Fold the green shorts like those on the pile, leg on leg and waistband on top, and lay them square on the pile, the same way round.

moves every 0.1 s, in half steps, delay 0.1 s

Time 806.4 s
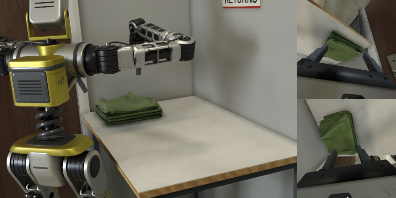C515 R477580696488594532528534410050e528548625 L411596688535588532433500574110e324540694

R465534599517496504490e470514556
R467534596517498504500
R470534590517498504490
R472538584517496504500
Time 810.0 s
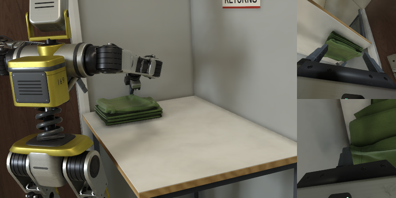C515 R466618756479579558527562426000e497569655 L411596688535588532433500574110e324541694

R507434477
R508444472
R507458474
R503478484
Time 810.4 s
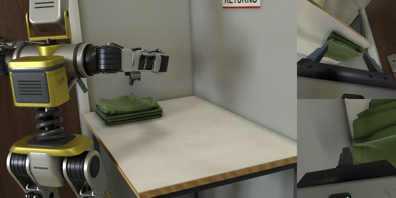C515 R468605751479579558527562426000e505564652 L411596688535588532433500574110e324541694

hold
hold
hold
hold
R503494487498500499500
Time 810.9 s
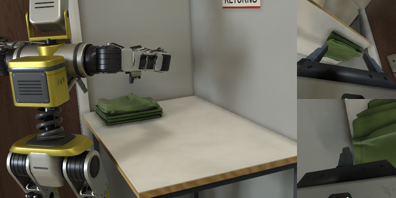C515 R468604749479579558527562426000e507562651 L411596688535588532433500574110e324541694

R508488470496500499520
R513482458494500498500
R515480452493500496533
R516478445491500498500
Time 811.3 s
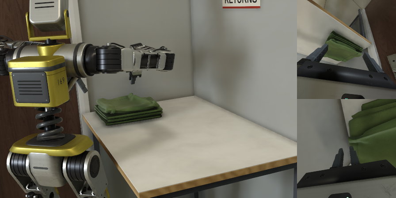C515 R470601743480581555528559424033e511561648 L411596688535588532433500574110e324541694

R517476438490498496513
R519474432490498496500
R520470428489500498513
R520468425487500497500
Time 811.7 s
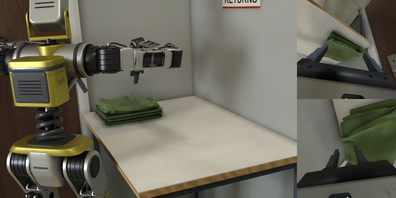C515 R474595729482585550530553420059e518558640 L411596688535588532433500574110e324541694

R520468422487500497512
R521468420488500495500
R523468419488500495513
R521468420487500497500
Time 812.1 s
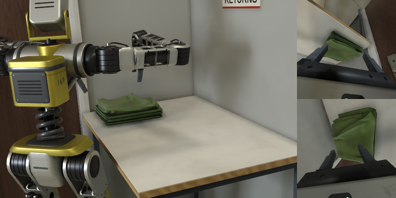C515 R479588712485589542531545416084e525553631 L411596688535588532433500574110e324541694

R523468422487500497513
R521468423487500497500
R520468425487500497513
R518470431487498497500
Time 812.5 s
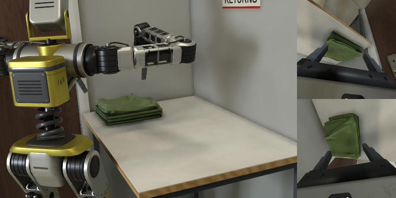C515 R484582695488593535532537413109e530549620 L411596688535588532433500574110e324541694

R518472436490498496500
R516476442490500496500
R515478446491500498500
R512482455493500499500
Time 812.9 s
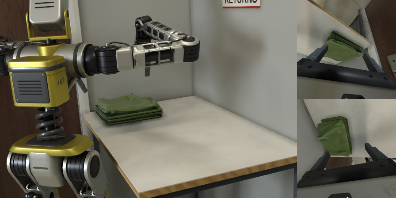C515 R487576681490596528533529410110e533547612 L411596688535588532433500574110e324541694

R509486465494500498500
R506492481
hold
hold
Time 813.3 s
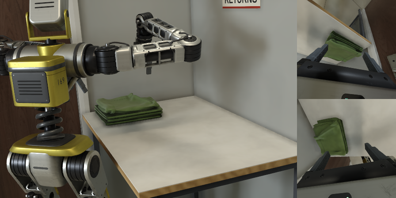C515 R489573675491596525533526410110e534545607 L411596688535588532433500574110e324541694

R500500500
hold
hold
hold
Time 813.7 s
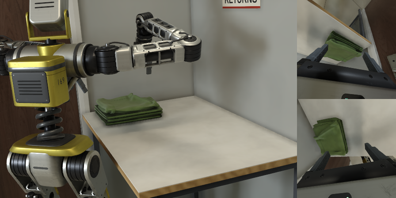C515 R489573675491597525533526409110e534545607 L411596688535588532433500574110e324541694

hold
hold
hold
hold
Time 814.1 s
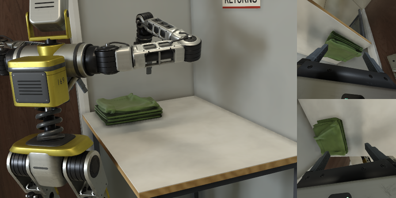C515 R489573675491597525533526409110e534545607 L411596688535588532433500574110e324540694

done
